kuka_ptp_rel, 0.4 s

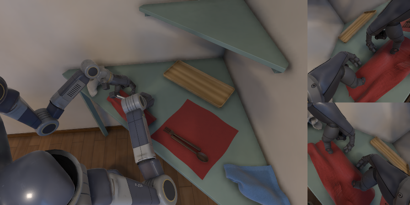R joints 29 38 -79 95 21 -67 41, 484 9 25, -4 14 -99, 95 32 0, 47, tips 15 16 125, 24 78 126, 6 78 125, -10 40 66, -21 39 59. L joints 22 16 -27 98 22 -77 -10, 496 122 25, -5 -13 -99, -93 36 0, 43, tips 15 -18 124, 24 -76 126, 6 -76 125, -10 -41 66, -21 -39 59. Torso joints 553. Base. Camera 158 -403 776, 42 42 -81, 66 -75 -5

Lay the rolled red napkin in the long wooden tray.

R: PTP_REL {A1 0.61, A2 0.15, A3 -1.65, A4 -0.71, A5 -0.19, A6 1.40, A7 0.80}
R: GRIP(47.4)
L: PTP_REL {A1 0.07, A2 -0.69, A3 -0.02, A4 -0.86, A5 -0.13, A6 1.33, A7 -0.66}
L: GRIP(43.2)
